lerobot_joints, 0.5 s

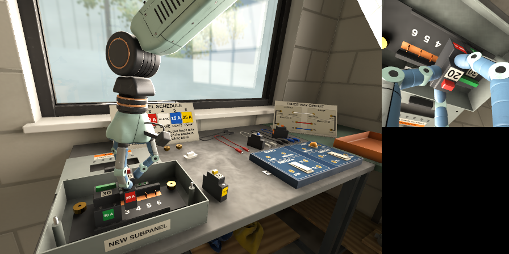R joints -28 15 102 -1 51 -51, 409 234 102, 2 9 -100, 19 98 9, 32, tips 0 -14 140, 28 6 144, -28 7 144. Torso joints 175. Base. Camera 59 332 330, 76 -57 -30, -59 -81 5
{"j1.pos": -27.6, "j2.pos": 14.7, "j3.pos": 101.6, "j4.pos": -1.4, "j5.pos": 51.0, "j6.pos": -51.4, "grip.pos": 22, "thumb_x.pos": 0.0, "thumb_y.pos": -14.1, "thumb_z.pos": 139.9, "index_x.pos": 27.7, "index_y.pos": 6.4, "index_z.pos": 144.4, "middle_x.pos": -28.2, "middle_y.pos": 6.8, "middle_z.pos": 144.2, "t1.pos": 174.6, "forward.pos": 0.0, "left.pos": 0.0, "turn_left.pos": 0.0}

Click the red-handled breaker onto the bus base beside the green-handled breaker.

{"j1.pos": -27.5, "j2.pos": 17.2, "j3.pos": 103.1, "j4.pos": -0.9, "j5.pos": 46.6, "j6.pos": -51.7, "grip.pos": 12, "thumb_x.pos": 0.0, "thumb_y.pos": -13.7, "thumb_z.pos": 139.8, "index_x.pos": 3.5, "index_y.pos": 2.2, "index_z.pos": 134.4, "middle_x.pos": -4.0, "middle_y.pos": 2.1, "middle_z.pos": 134.3, "t1.pos": 174.6, "forward.pos": 0.0, "left.pos": 0.0, "turn_left.pos": 0.0}
